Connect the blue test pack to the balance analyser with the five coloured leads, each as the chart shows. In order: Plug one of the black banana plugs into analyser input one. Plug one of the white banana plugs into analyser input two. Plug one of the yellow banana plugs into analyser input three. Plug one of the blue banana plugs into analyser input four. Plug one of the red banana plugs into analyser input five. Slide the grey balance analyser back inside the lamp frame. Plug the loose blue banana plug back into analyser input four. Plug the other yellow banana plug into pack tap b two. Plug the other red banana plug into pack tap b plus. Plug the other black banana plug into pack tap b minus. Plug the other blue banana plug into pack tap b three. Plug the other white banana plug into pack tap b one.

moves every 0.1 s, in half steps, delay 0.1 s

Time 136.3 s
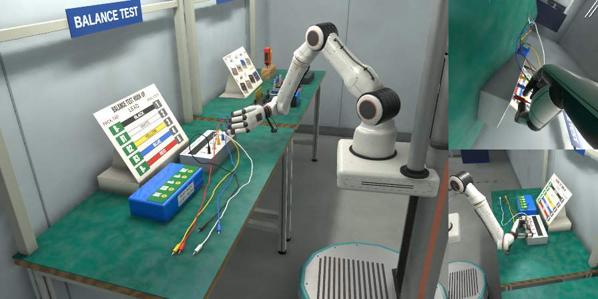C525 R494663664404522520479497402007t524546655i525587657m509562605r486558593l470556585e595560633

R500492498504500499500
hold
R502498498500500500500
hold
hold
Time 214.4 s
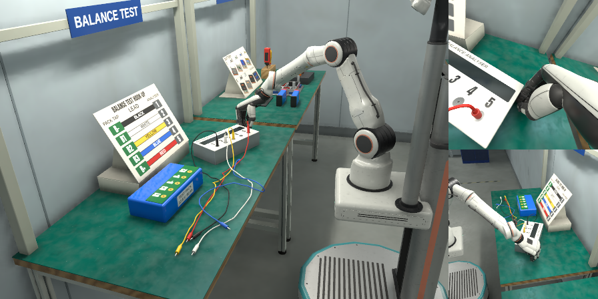C525 R515681696487597478421503561000t518554675i530568676m506572677r482574673l461576655e605576617

R440500465496486503500
R437500464496486503500
R435500462496486503500i502509503
R439500461498486500500
R441500459496486501500
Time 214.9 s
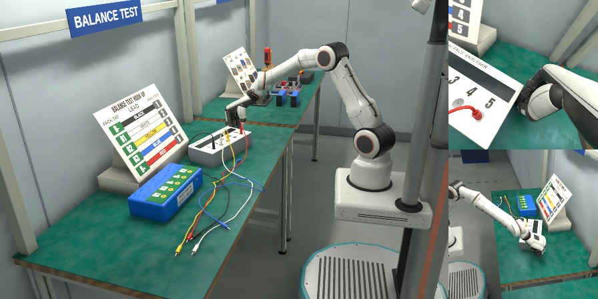C525 R503681693489596476414503551000t518553675i529566675m506572677r482574673l461576655e599581620

R438500455496486503500i503510504
R442500455496486503500
R444500452496484503500
R444500452496486503500
R450500455496488503500
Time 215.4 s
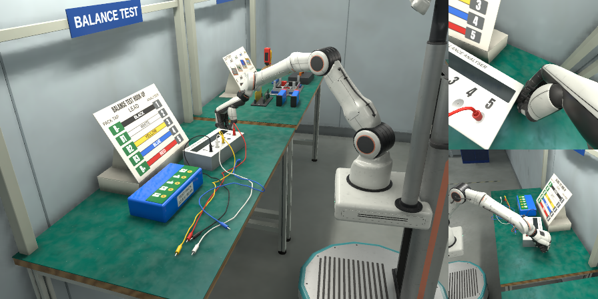C525 R492681689493597476409503540000t518552675i529565675m506572677r482574673l461576655e593585622

R457500458496490501500
R478500475496494501500t501502500
R492500489t501502499i502511504
R501500504496498503500
R507500517
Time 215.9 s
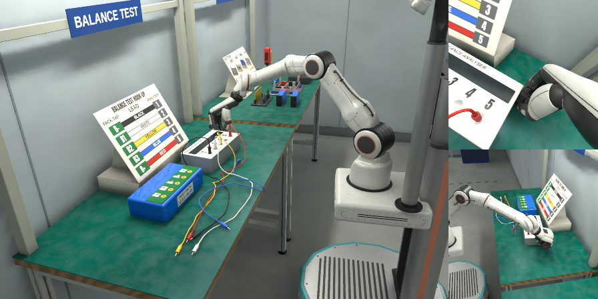C525 R487681687494596474406504535000t518552675i530566675m506572677r482574673l461576655e590588624

R513498528
R515498528t502508498i500499499m500498499
R511498516t503519495i499489496m500496498
Rt504527491i498485494m500493497
Rt503522492i498488495m501494497
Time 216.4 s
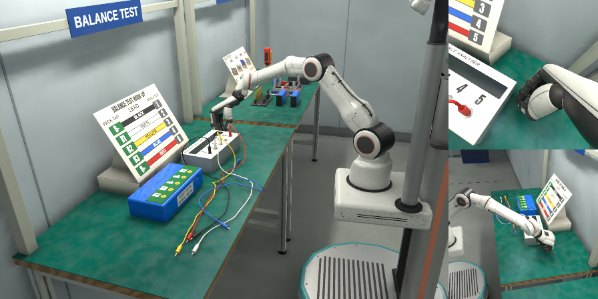C525 R489681692493596473406503535000t520561673i532572677m506572677r482574673l461576655e590591627

Rt502512495i498492497m501496498
Rt501503499i499496499m500498499
Rt500496501i500501500m499500500
R502492500t500493501i500502500m500501500
R502478500t500494501m500501500e500482500
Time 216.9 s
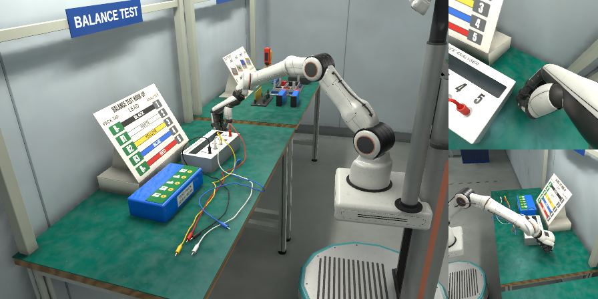C525 R489681692493596473406503535000t520559673i532574678m505572678r482574673l461576655e590591627

R502462498t500496501e498464500
R500448498t501506499i499496499m500498499e500454500
R502444498t503518494i498489496m501495497e500456498
R502450498t504526490i498485494m501493496e500460498
R502460498t503518493i499489496m500495498e498464500
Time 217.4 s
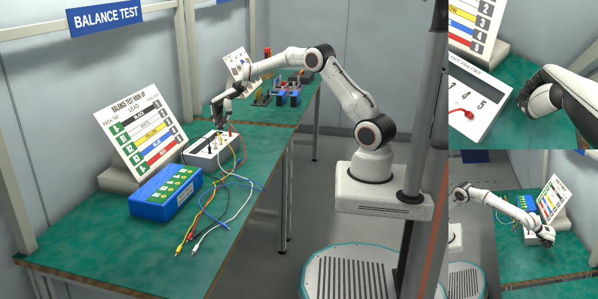C525 R489668692493596473406503535000t520561673i531573677m506572677r482574673l461576655e591579627

R500462500t502509497i499494498m500497499e498462500
R502460500t501501500i499498500m500499500e498460500
R502460498t500495502i499501501m500501501e498460500
R502468498t500495501i500501500e498462502
hold
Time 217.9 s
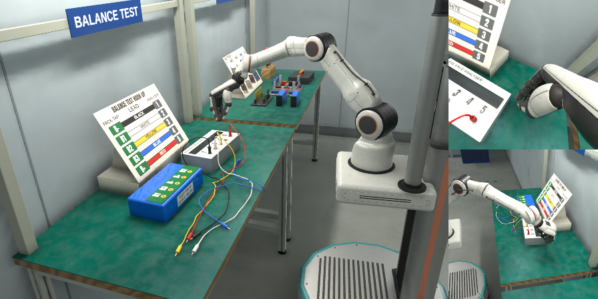C525 R489658692493596473406503535000t520558675i531574679m505572678r482574673l461576655e591569627

Rt501503499i500498499m500499499
Rt502515495i499491497m501496498
Rt503526490i498486494m501493496
Rt503521492i498488495m501494497
Rt502511495i499491496m500496498
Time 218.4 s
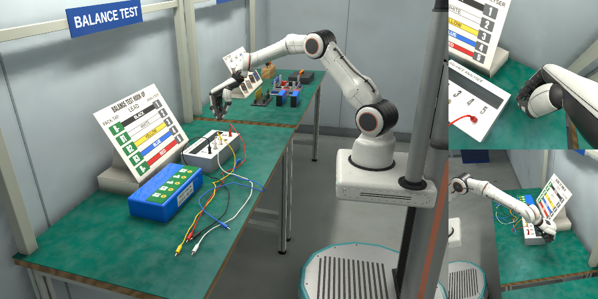C525 R489659692493596473406503535000t520562673i532573678m506571677r482574673l461576655e590568627

Rt501505498i499502501m500495497r500499499
Rt500483504i499528506m501484477r502487488l503495496
Rt497452507i497550505m502483450r504475460l511480479
Rt497435504i493566497m502492438r504482436l513475451
Rt499443497i494542494m501506456r501497442l505485442
Rt502466494i494523494r500507469l498502458
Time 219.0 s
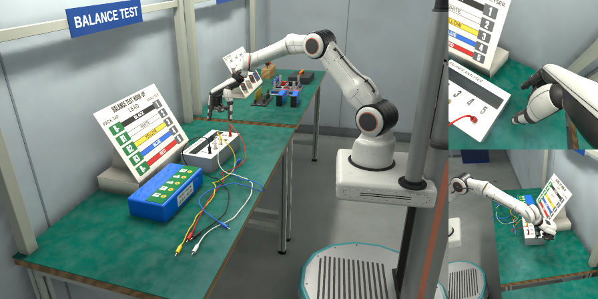C525 R489659692493596473406503535079t518498679i525638680m508559612r487551607l472550606e590568627

Rt502484496i497512496m500503493r500503490l498505480
Rr500500497
Rt501498499r499502495l501500496
R504494497500502500500t501503501i499497501
R509474492500510498500t500508502i499490502
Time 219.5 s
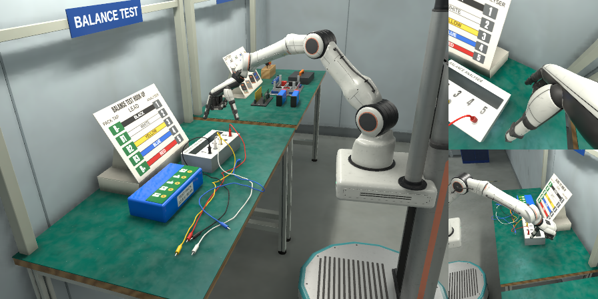C525 R489658692493596473407503535099t521484675i522646677m508562605r486556594l470555585e591568627

R516452483497518496500t500513502i499488501
R519442467491526493500t500515501i499491499
R517450453482528491500t501512500i500495498
R512464439475530486500t500510500i500494499
R509476430471530482500i500496500
